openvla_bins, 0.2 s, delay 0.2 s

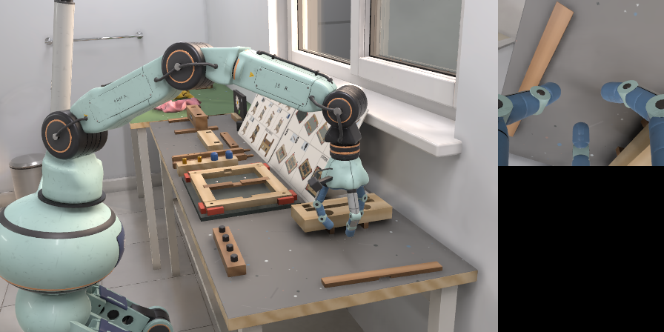R 200 121 1130, 5 94 32, -19 -31 93, 45, tips 0 -31 147, 26 15 147, -26 15 146. Base. Camera 585, -5 -95 -32

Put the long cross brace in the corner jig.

128 128 128 128 128 128 81 128 128 128 128 128 128 128 128 128 128 114 128
